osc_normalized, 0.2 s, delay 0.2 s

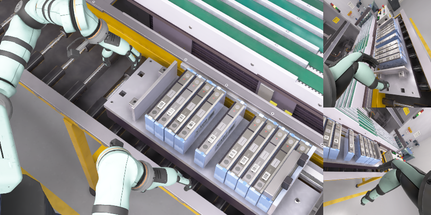R 561 -44 393, 0 0 -100, 100 0 0, 81, tips 13 -10 103, 18 89 104, 3 90 105. L 488 307 401, -1 0 -100, -98 20 1, 54, tips 13 -7 104, 18 -73 106, 3 -74 105. Camera 518 -442 1498, 5 48 -87, 99 -12 -1

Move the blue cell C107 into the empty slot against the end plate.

[0.000, -0.001, 0.000, 0.000, 0.000, 0.000, -1.00, 0.000, 0.000, 0.000, 0.000, 0.000, 0.000, 0.000, 0.000, 0.000, 0.241, -0.143, -0.060, 0.010, 0.000, -0.134, -0.22, 0.000, 0.042, 0.003, 0.000, -0.013, 0.001, 0.000, -0.006, 0.000]
